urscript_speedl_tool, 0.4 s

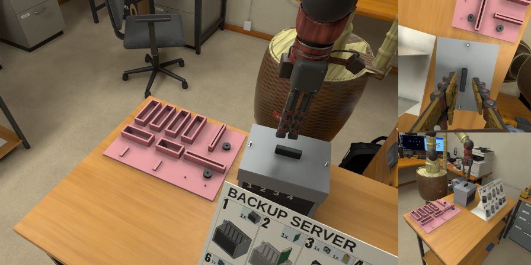R 202 456 463, 0 100 -1, 16 1 99, 28. Camera 737, 1 72 69, 100 -2 0

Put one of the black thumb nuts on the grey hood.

speedl(in_tool([0.118, 0.021, 0.032, -0.02, 0.00, -0.73]), a=5)
rq_move(188)
